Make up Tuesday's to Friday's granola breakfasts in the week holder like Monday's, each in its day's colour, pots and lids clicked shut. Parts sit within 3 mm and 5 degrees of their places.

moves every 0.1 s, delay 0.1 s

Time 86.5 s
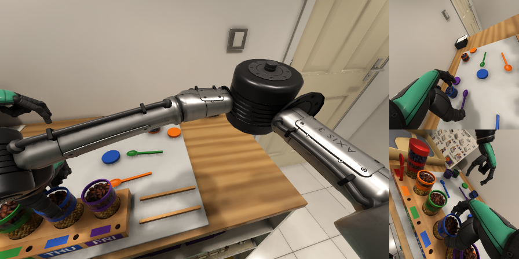C539 R430579290498600501429498570061t514509624i525584625m506585626r490543557l478541552e528527305 L393569337512599510442515420068t515494624i524412625m506410625r490460566l479461560e379550235 E486531

R526471513500499501500t501495500i499506500m500505500r500498507l501498506 L520519543497481503500m500502500
R539475519500497501500t500499500i499500500m500500499r500500504l501500503 L520518543497481503500
R546481523500495501500t500501500m500498500r500500504l500500503e555496511 L520518543496481503500
R550487524501494502500r500500502l500500502e562499508 L520519543496481503500e520498535
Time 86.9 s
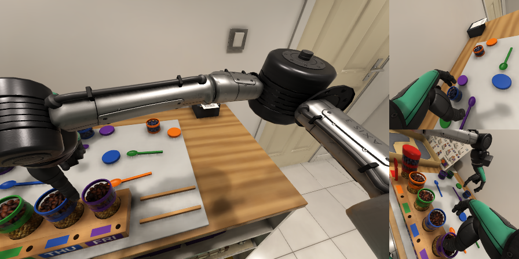C539 R444569297497600502426496567070t515504624i524589625m506589625r490541563l478540557e545524309 L400576354506600507464509407068t515494624i524412625m506412625r490460566l479461560e385552248 E486531

R551490524501493502500r500500502e565504503 L519521542496481503500
R551491524501492502500e565507497 L518521541496481503500
R551492524501492502500r500500501l501500501e565508491 L518522539496482503500
R551493524501492503500r500499501 L516522534497486503500
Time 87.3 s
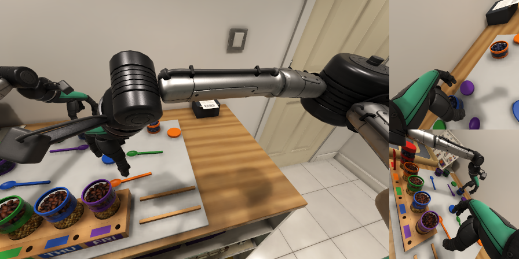C539 R465565307493600503420492559069t515505624i524589625m506589626r490541565l478539559e572527308 L408585371502600501489501401068t515494624i524412625m506412625r490460566l479461560e397550263 E486531

R551494525501493503500 L513520528499491502500
R551493525501493502500r500499501 L508517519500495502500
R551493524501492502500 L504513510
R550493524501492502500 L501507504
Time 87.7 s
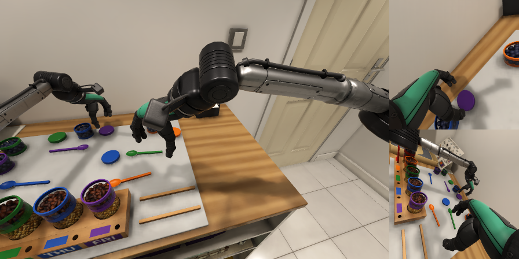C539 R486563316489599504414488550069t515505624i524589625m506589626r490540566l479540559e596532298 L412592379500600500497500400068t515494624i524412625m506412625r490460566l479461560e406550271 E486531

R550493525501492502500e543506466
R551493525501493502500e538505465
R551493525502493503500e531503466
R551493525502492502500
